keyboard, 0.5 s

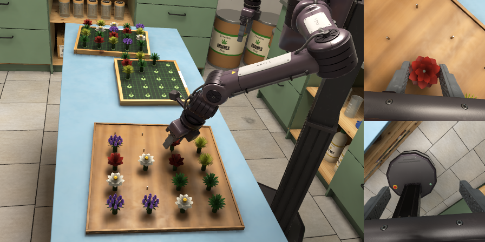R 353 575 1514, 0 100 0, 42 0 91, 110. L 76 727 917, -29 91 30, 71 0 71, 45. Base. Camera 780, 8 57 82, 99 -14 0

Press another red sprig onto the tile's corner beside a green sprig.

L> a2 r65 w57 x13
